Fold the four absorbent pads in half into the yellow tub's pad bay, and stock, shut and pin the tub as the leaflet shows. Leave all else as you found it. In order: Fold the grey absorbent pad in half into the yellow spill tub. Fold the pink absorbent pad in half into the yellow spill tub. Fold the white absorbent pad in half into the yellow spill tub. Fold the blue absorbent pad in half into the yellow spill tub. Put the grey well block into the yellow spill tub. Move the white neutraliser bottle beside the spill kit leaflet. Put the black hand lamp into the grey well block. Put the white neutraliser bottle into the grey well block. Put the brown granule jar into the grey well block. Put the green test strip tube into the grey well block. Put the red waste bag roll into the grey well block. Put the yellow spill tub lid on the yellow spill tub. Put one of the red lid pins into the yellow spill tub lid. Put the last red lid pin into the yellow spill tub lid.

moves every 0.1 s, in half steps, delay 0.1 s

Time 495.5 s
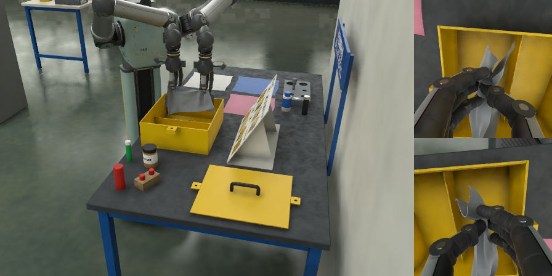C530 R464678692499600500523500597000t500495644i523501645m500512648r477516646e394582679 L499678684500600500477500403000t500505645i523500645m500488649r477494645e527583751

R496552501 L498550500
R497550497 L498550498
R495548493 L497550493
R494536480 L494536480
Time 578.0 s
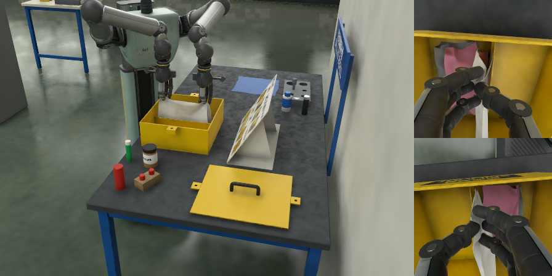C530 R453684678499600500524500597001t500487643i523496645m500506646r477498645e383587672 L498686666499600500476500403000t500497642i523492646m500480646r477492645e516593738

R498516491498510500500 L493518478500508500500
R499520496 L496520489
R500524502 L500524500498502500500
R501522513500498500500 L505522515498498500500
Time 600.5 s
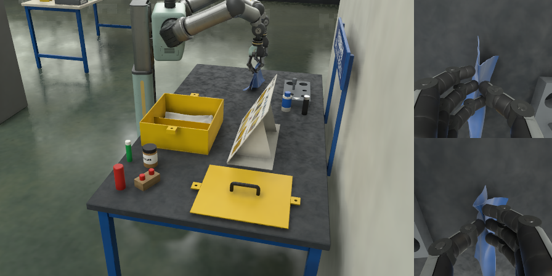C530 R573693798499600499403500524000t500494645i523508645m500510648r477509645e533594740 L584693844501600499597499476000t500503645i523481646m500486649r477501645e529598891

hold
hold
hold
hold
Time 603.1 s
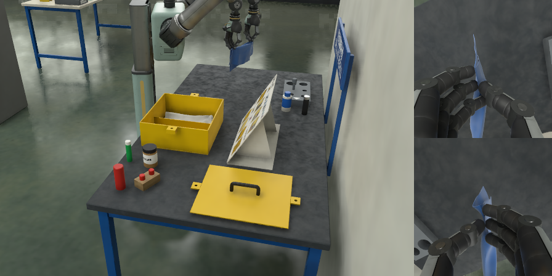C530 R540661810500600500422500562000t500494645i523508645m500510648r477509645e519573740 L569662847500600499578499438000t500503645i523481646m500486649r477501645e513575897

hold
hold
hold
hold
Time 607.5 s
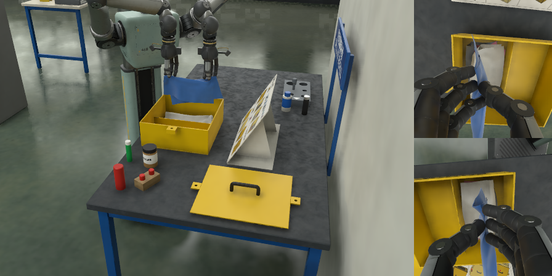C530 R459662694499600501523500597000t500494645i523508645m500511648r477509645e386573684 L504661684499600499478499403000t500502645i523482645m500486649r477502645e525575757

hold
hold
hold
hold
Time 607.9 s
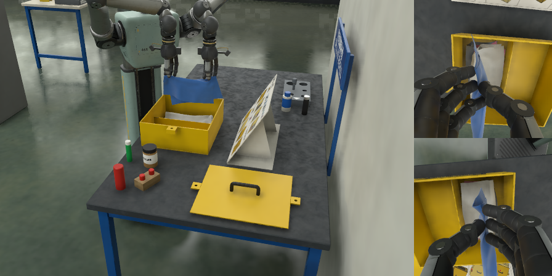C530 R458662694499600501523500597000t500494645i523508645m500511648r477509645e386573684 L504661684499600499478499403000t500502645i523482645m500486649r477502645e525575757

hold
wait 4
R498500502
R495504497 L497504497
R492510488500498500500 L492512490
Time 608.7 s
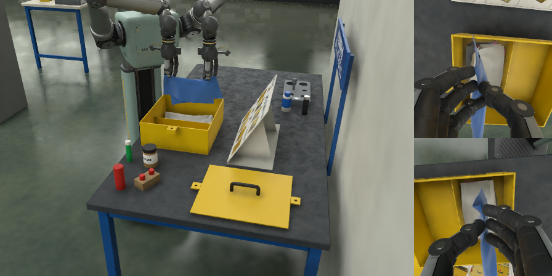C530 R458662694499600501523500597000t500494645i523508645m500511648r477509645e386573684 L504661684499600499478499403000t500502645i523482645m500486649r477502645e525575757

R487518477 L486522478500498500500
R480526469500498500500 L482530469500496500500
R479530465500496500500 L481536467500496500500
R481528465 L482536469
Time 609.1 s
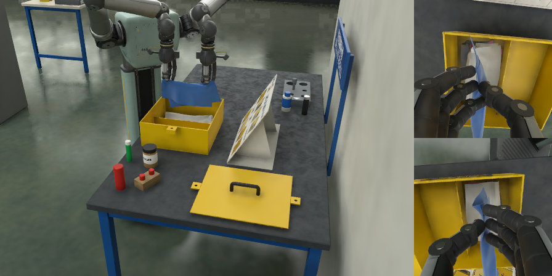C530 R456666690499600501521500598000t500494645i523508645m500511648r477509645e383575681 L502666679499600500479499402000t500502645i523482645m500486649r477502645e523578752

R489524469500498500500 L488536471498498500500
R496520472 L494538474
R501516476 L499536477500498500500
R503516478498498500500 L503536478
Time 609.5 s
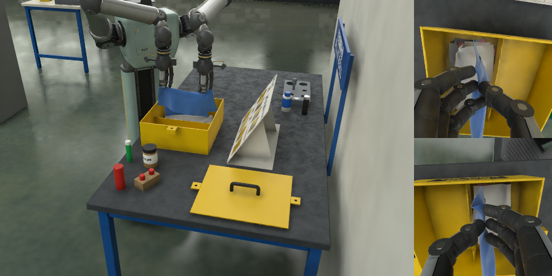C530 R454671682499600501520499598000t500494645i523508645m500511648r477509645e382579678 L499674673499600499481499402000t500502645i523482645m500486649r477502645e520583745

R503516478 L503536478
R503514478 L501534480
R502512480500502500500 L501528480498502500500
R500512484500504500500 L499522479498504500500
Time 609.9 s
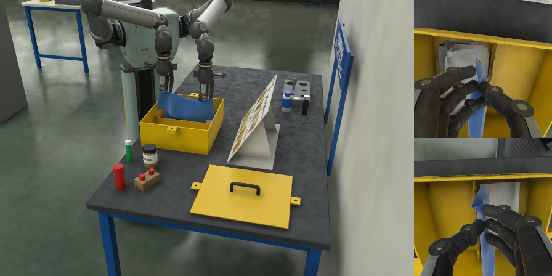C530 R454675677499600500519500598000t500494645i523508645m500511648r477509645e383581677 L500683667499600500481500402000t500502645i523482645m500486649r477502645e518589739

R499510487498506500500 L497516479498504500500
R498508489498506500500 L495512478498506500500
R498508489500506500500e505504497 L497510479500506500500
R498512491500506500500e505506497 L498512483500506500500
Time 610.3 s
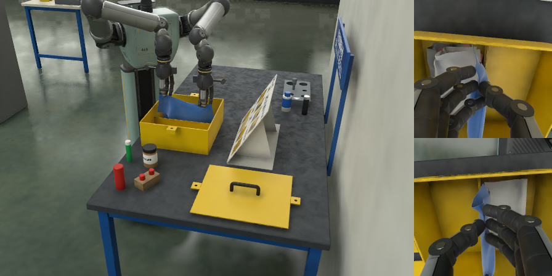C530 R454678673499600500522500597000t500494645i523508645m500511648r477509645e383583676 L499687662499600499478499402000t500502645i523482645m500486649r477502645e515592735

R500514500500506500500e507508495 L500514492498506500500
R502516509500506500500 L500514502
R502516517500504500500 L502510509500504500500
R503516521500504500500 L502508511500506500500
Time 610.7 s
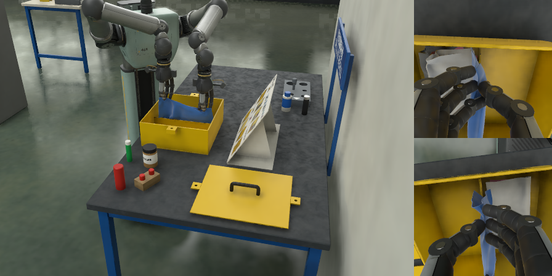C530 R454681672499600501527500596000t500494645i523508645m500511648r477509645e384584675 L499690659499600499474499403000t500503645i523482645m500486649r477502645e514594733

R503516521500506500500 L502504511500508500500
R503516521500508500500 L502502511500506500500
R503516523500508500500 L501500513500506500500
R503514523500508500500 L501500513500508500500
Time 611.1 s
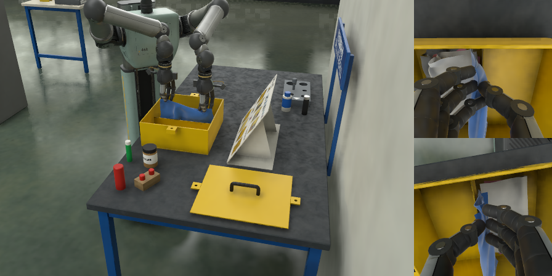C530 R455685676499600501531500595000t500494645i523508645m500511648r477509645e386586674 L499692661499600499470499405000t500502645i523482645m500486649r477502645e515594733

R503514523498506500500 L502500511500508500500
R503514521500506500500 L500502510500506500500
R501510515 L500500508
hold
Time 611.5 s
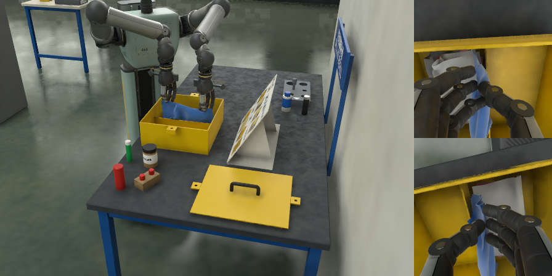C530 R456688681499600501536500593000t500494645i523508645m500511648r477509645e388588673 L500692663499600499465499406000t500502645i523482645m500486649r477502645e516594735

hold
hold
hold
R498506498498498500500 L500500502500498500500
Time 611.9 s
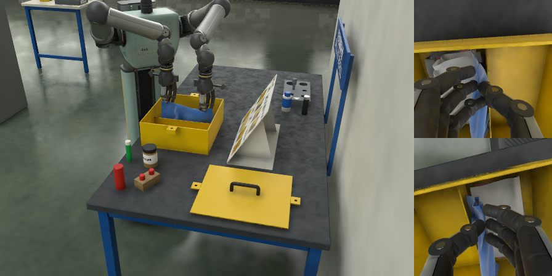C530 R456689681499600501536499593000t500494645i523508645m500511648r477509645e388588673 L500692663499600499464499407000t500502645i523482645m500486649r477502645e517594735

R495514493498494500500 L500500502500496500500
R494514488500492500500 L498500500500492500500
R493512486500492500500 L496500499500492500500
R493512486500492500500 L496498499500492500500
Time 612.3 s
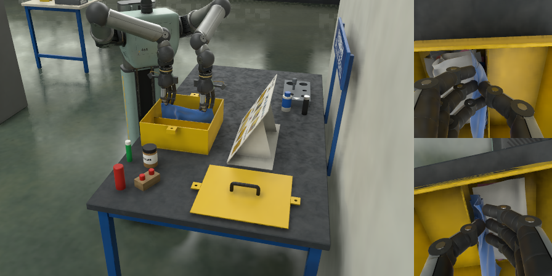C530 R456691679499600500533500594000t500494645i523508645m500511648r477509645e388590672 L500692663499600499468499405000t500502645i523482645m500486649r477502645e517594735

R493514486500492500500 L498498500498492500500
R495514493500492500500 L501502506498490500500
R498514502500492500500 L501506515500492500500
R501512513500494500500 L505508522500494500500
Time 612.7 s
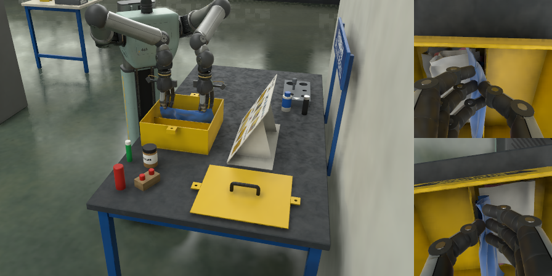C530 R454695676499600501527500596000t500494645i523508645m500511648r477509645e387591671 L499693663499600499474499404000t500502645i523482645m500486649r477502645e517595734

R503510523500496500500 L505510530
R506510528 L507512532500498500500
R505510530500498500500e518500504 L507512532500498500500
R505510530500496498500 L505512532500498500500
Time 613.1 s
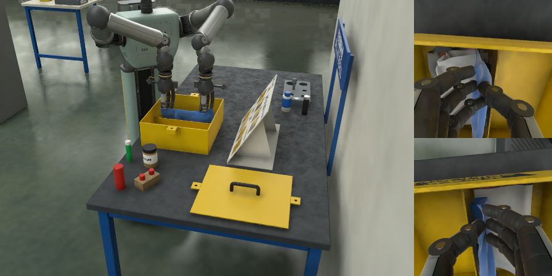C530 R455697680499600501524500597000t500494645i523508645m500511648r477509645e389593671 L500695668499600499477499403000t500503645i523482645m500486649r477502645e522595737

R504512528 L505514532500498500500
R504514528500498500500 L505514530500496500500
R504514526500498500500 L505516530
R504516526500498500500 L505518530500498500500e512502509
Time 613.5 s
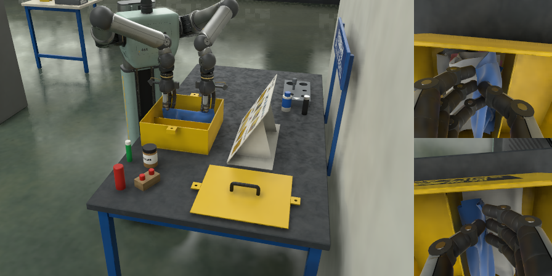C530 R456700686499600501522500598000t500494645i523508645m500511648r477509645e392593671 L502699675499600499479499402000t500503645i523482645m500486649r477502645e527596741

R504518526500498500500 L504520530e511504507
R504516526500498500500 L504518528500498500500
R503516523500498500500 L504518526
R501518521500498500500 L505518524500498500500
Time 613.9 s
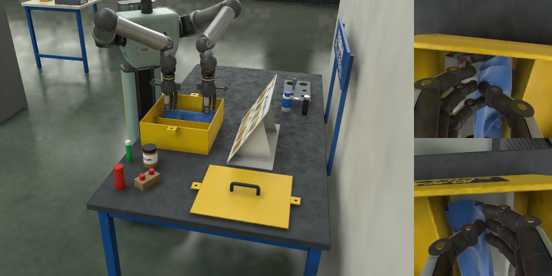C530 R458704691499600501520499598000t500494645i523508645m500511648r477509645e396595671 L503703681499600499480499402000t500503645i523482645m500486649r477502645e531596744

R502518519500496500500 L503520523
R502516517 L503520521500498500500
R503516515 L503520521500496500500
R501516515500498498500 L502518519
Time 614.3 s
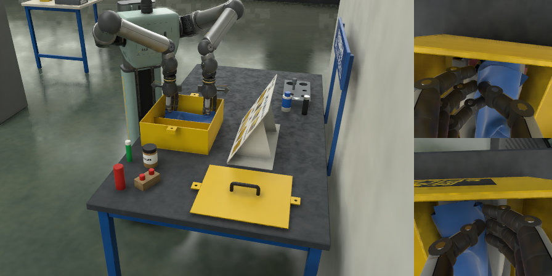C530 R458708695499600501518499598000t500494645i523508645m500511648r477509645e400598671 L504707685499600499482499402000t500503645i523482645m500486649r477502645e534598745

R501514513 L501516515500498500500
R500510510500498500500 L500512510
R501506506 L500506508
R499502504
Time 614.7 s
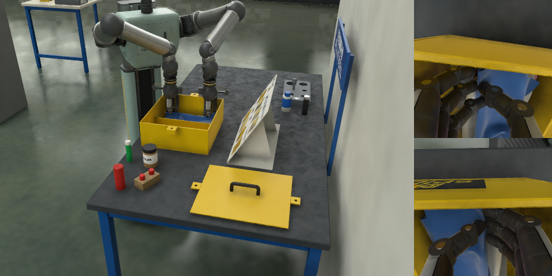C530 R459712697499600501517499599000t500494645i523508645m500511648r477509645e402600671 L505711688499600499484499401000t500503645i523482645m500486649r477502645e536600746

L499500504
hold
hold
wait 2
L498494502
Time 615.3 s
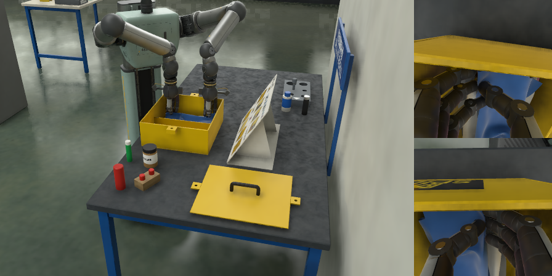C530 R459712697499600501517499599000t500494645i523508645m500511648r477509645e402601671 L505712689499600499484499401000t500503645i523482645m500486649r477502645e536601747

L498488502
R500496502 L500482502
R500492502 L499476504
R500492502 L499472504500498498500
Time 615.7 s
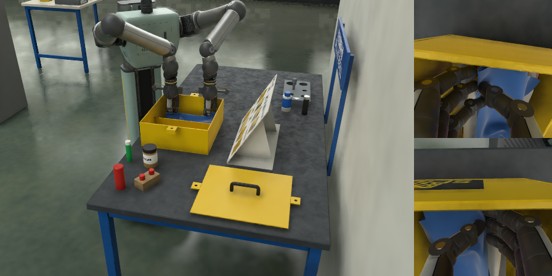C530 R459712697499600501517499599000t500494645i523508645m500511648r477509645e402600671 L505710689499600499484499401000t500503645i523482645m500486649r477502645e536600747

R499494504498498500500 L499472506
R499494504 L497478505500500500500
R499496504500500500500 L499488504
R500500502 L500504500
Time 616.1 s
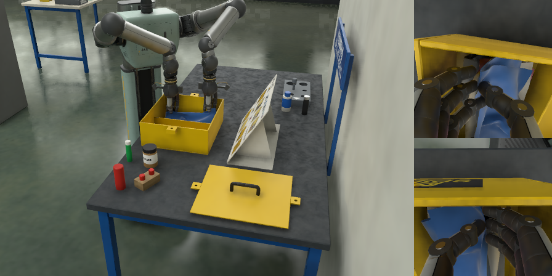C530 R459711698499600500516500599000t500494645i523508645m500511648r477509645e402600671 L505705689500600499484499401000t500503645i523482645m500486649r477502645e536597749

R498504502 L500518500
R498508502500502500500 L500526500500502500500
R498508502 L500528502
R499506504 L500526502
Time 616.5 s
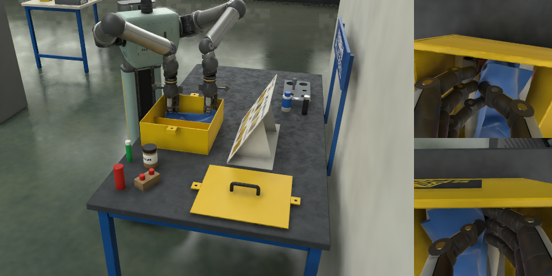C530 R459712698499600501517500599000t500494645i523508645m500511648r477509645e403600671 L505707689500600500483500401000t500503645i523483645m500486649r477502645e536598748

R499504504 L500522502
R497504503 L500518502
L498512502
hold
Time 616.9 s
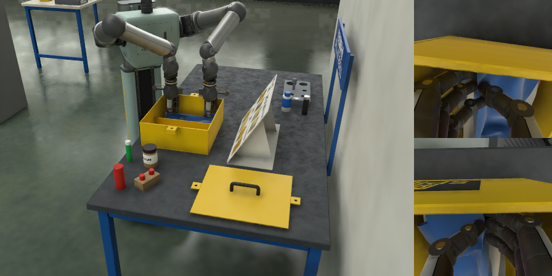C530 R459713698499600501517500598000t500494645i523508645m500511648r477509645e403601671 L505713689499600500483499401000t500503645i523483645m500486649r477502645e536602746

hold
L500498502
hold
L500498500
Rt500502498i500502500m500495497r500502500 L498498498t500498498m500507497r500495501
R498498502500502500500t500493500i500507501m500502498r500506501 L497498493t500509500i500500501m500501498r500487502
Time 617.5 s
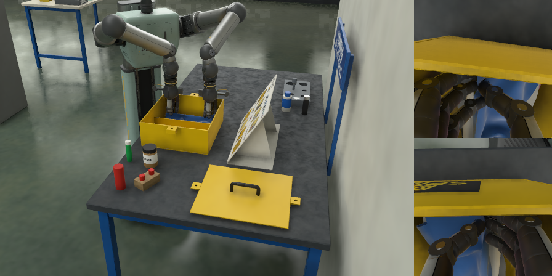C530 R459713698499600501517500598000t500494645i523508645m500511648r477509645e403601671 L505713689499600499483499401000t500503645i523482645m500486649r477502645e536602746

Rt500487500i500509501m500507498r500508501 L497498493500502500500t500516500i500500501m500496498r500484501
Rt500486500i500508501m500508499r500507501 Lt500517500m500495498r500484501
R500500502t500490500m500506500
Lt500506500
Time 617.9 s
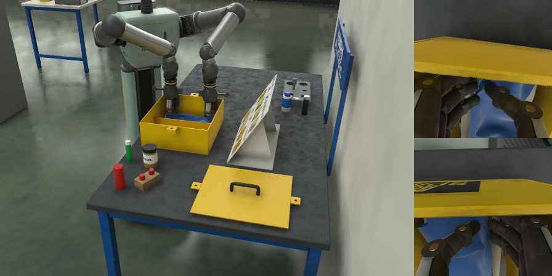C530 R459713698499600501518499598012t500485645i523516646m500515646r477516646e403601671 L505713687499600500482499402012t500514645i523482646m500485647r477488646e536602745

hold
L498498502
R498494500 L498494502
R498488500 L498490502
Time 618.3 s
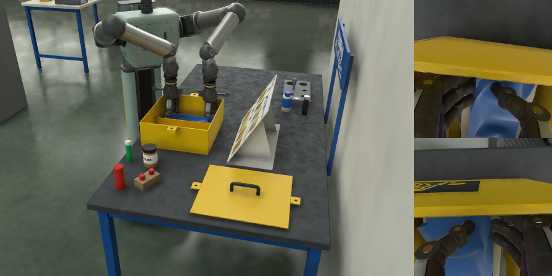C530 R459713698499600501518499598020t500480645i523518647m500518646r477518646e403602671 L505713688499600499482499402020t500520645i523482646m500482646r477482647e536602745

R498480502 L498482502e494486501
R498474502 L500476502
R498472502 L500470502
R500470500500502500500e490478506 L499470504500502500500
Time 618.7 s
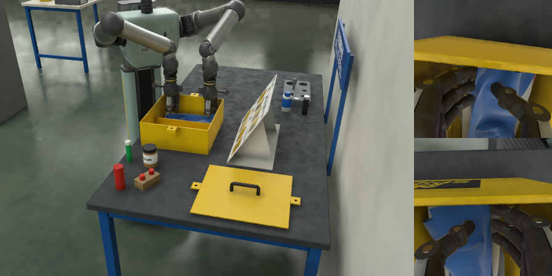C530 R459709698499600501518499598020t500480645i523518647m500518646r477518646e402599671 L505709688499600499482499402020t500520645i523482646m500482646r477482647e535599746

R500470500 L500470502
R498468500 L498470502
R498464502500502500500 L498464502500502500500
R498456500 L498456500
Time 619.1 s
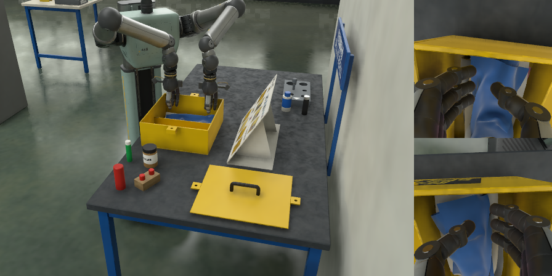C530 R459702698499600501519499598020t500480645i523518647m500518646r477518646e399595672 L505703688499600499481499402020t500520645i523482646m500482646r477482647e535596748

R500442500500502500500 L498444498
R498432498500502500500 L497434497500502500500
R499426496498502500500e477458519 L497426495
R498432498500502500500e481462520 L497430495500502498500
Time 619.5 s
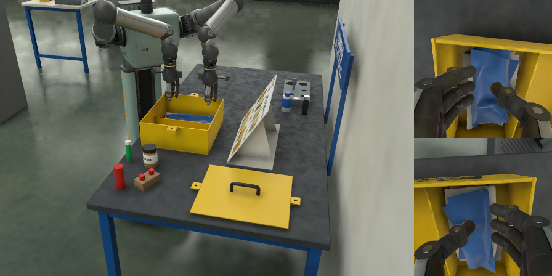C530 R459689697500600501521499598020t500480645i523518647m500518646r477518646e395588674 L505690687499600499480499402020t500520645i523482646m500482646r477482647e534590751

R498448500500502500500 L497446495
R498468500 L498466498500502500500
R500486500 L498486500
hold
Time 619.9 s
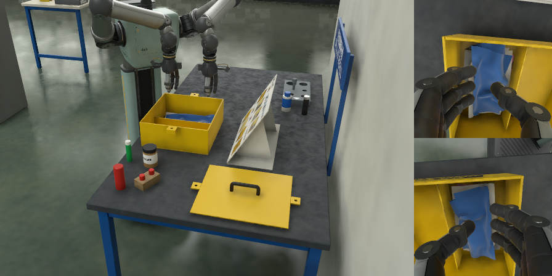C530 R459680697500600500522500598020t500480645i523518647m500518646r477518646e391582678 L505680686499600499478499402020t500520645i523482646m500482646r477482647e532585754

R500498502 L500498502
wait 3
R498500502
hold
R498500502
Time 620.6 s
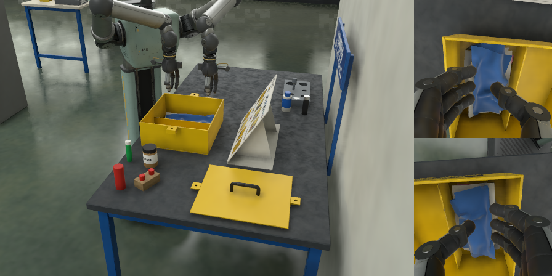C530 R459680697500600500522500598020t500480645i523518647m500518646r477518646e391582678 L505680686499600499478499402020t500520645i523482646m500482646r477482647e531584754

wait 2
B501501502
B502502510
B505505521
B508508533
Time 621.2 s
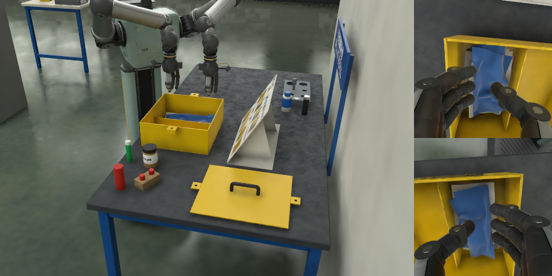C530 R460680697500600500520500598020t500480645i523518647m500518646r477518646e393582677 L506680687500600499480499402020t500520645i523482646m500482646r477482647e532584755

B511511543
B512513553
B514515560
B516517569
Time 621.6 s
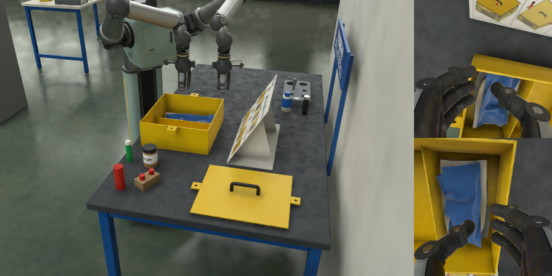C530 R477680701500600501508499600020t500480645i523518647m500518646r477518646e412582674 L524681697500600499492499400020t500520645i523482646m500482646r477482647e541584768

B517518574
B517519576
B518520578
B518520579
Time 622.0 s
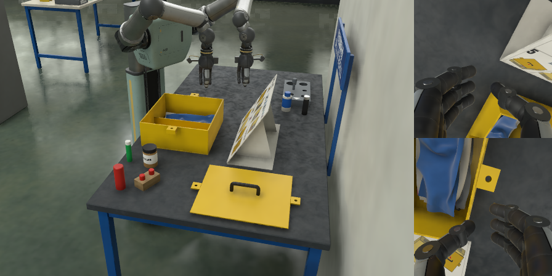C530 R505680714499600500487500599020t500480645i523518647m500518646r477518646e448582673 L552680720500600499513499401020t500520645i523482646m500482646r477482647e554584793

R498498502 B518520578
B516519573
B516518570
B514515564
